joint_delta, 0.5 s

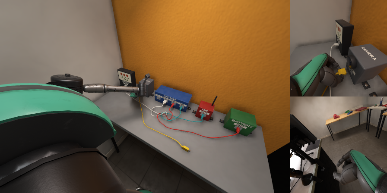R joints 37 22 -10 95 -20 -97 123, 611 -402 239, 77 -13 -63, -28 -95 -15, 10, tips 15 29 124, 15 65 125, 7 44 74, -10 40 66, -21 39 60. L joints 50 72 -72 93 25 -73 154, 508 530 54, 56 10 -82, 21 -98 2, 7, tips 16 -32 124, 15 -63 125, 7 -45 62, -10 -43 56, -22 -42 50. Torso joints 326. Base. Head 43 38. Camera 86 60 553, 55 54 -64, 69 -73 -3

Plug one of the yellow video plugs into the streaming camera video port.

R500500500500500500500501t500500500i500499500m500500500r500500500l500500500 L504485503478498502491493t501489497i502511497m500500500r500500500l500500500 B500500500
